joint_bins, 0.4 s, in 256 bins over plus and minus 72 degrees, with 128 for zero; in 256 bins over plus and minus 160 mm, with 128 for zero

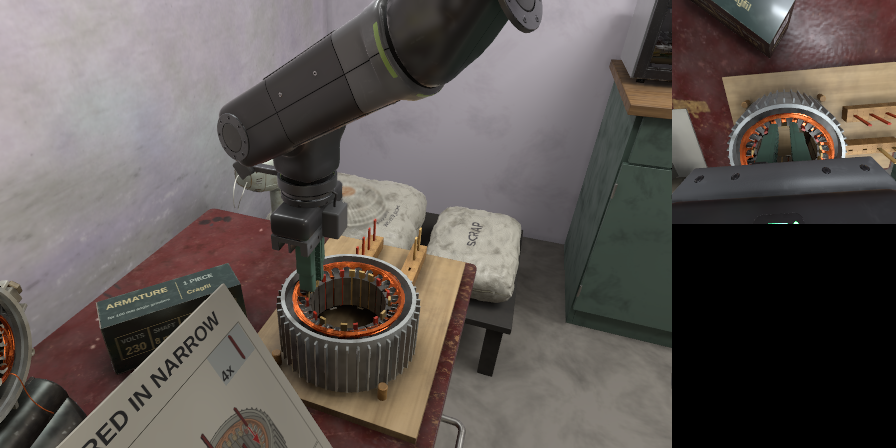R joints -13 36 85 0 60 -19, 558 48 111, 0 0 -100, 53 -85 0, 15. Torso joints 361. Camera 143 311 495, 69 -50 -52, -59 -81 -1

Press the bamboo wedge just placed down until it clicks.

128 128 129 128 128 128 0 128
